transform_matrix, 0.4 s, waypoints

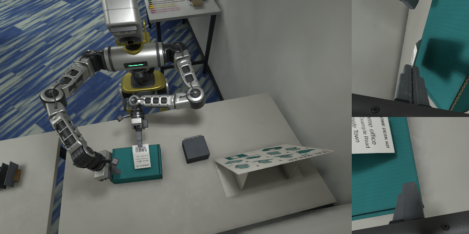R 587 -129 139, 5 34 -94, 100 0 6, 0. L 480 -20 164, 91 -2 -42, -42 1 -91, 0. Base. Camera 863 99 979, -53 7 -84, 14 99 0
right matrix: -0.016 0.998 0.054 0.587 0.939 -0.003 0.344 -0.129 0.343 0.056 -0.938 0.139; gripper: 0.000
left matrix: -0.023 -0.422 0.906 0.480 -1.000 0.011 -0.020 -0.020 -0.002 -0.906 -0.423 0.164; gripper: 0.000
base: 0.000 0.000 0.000

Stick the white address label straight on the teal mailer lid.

right matrix: -0.016 0.998 0.053 0.587 0.939 -0.003 0.344 -0.129 0.344 0.056 -0.937 0.138
left matrix: -0.037 -0.464 0.885 0.473 -0.999 0.017 -0.033 -0.069 0.001 -0.886 -0.464 0.138
